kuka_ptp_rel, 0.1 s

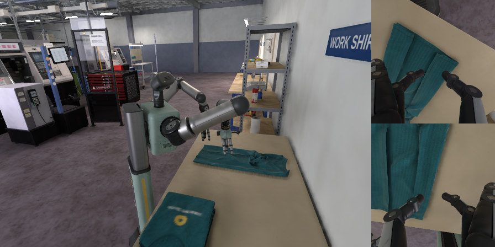R joints 121 31 -114 119 -72 17 -70, 461 -136 162, 4 -2 -100, -40 -92 1, 36, tips 0 -28 145, 23 101 131, 0 26 147, -23 102 129. L joints 121 33 -115 123 -68 18 69, 434 129 151, -2 -4 -100, 32 95 -4, 36, tips 0 28 145, 23 -99 133, 0 -26 147, -23 -103 129. Torso joints 681. Base. Camera -243 -1139 822, 35 86 -36, 92 -39 -3

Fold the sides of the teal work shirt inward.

R: PTP_REL {A1 0.04, A2 0.49, A3 0.69, A4 1.60, A5 0.18, A6 0.38, A7 0.56}
R: GRIP(36.4)
L: PTP_REL {A1 0.29, A2 0.37, A3 0.01, A4 -0.85, A5 -0.44, A6 0.71, A7 -0.13}
L: GRIP(35.5)
